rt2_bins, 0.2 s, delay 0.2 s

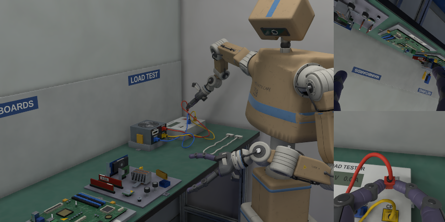R 189 -821 148, 55 -44 -71, -65 -76 -3, 9, tips 0 -13 145, 0 13 146. L 441 215 188, 83 -43 -35, 27 87 -42, 126, tips 0 75 146, 0 -74 147. Base. Camera 725 1308 689, -18 -95 -25, -98 19 -2

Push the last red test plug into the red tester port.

0 128 127 125 126 127 127 255 128 128 128 128 128 128 128 128 128 128 128 128 0 128 128 128 128 128 128 128 128 128
